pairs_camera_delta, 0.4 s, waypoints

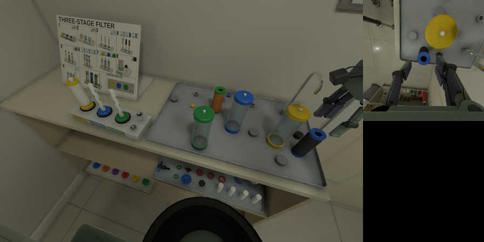R 394 1 408, 0 66 75, 17 -74 65, 56. Base. Head 18 49. Camera 1326, 0 -66 -75

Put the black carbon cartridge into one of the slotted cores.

position x=+1 y=+47 z=+55 rotation rx=+0.2 ry=+0.2 rz=-0.2 | base forward=+0 left=+0 turn_left=+0.0 | head pan=+0.0 tilt=-0.1
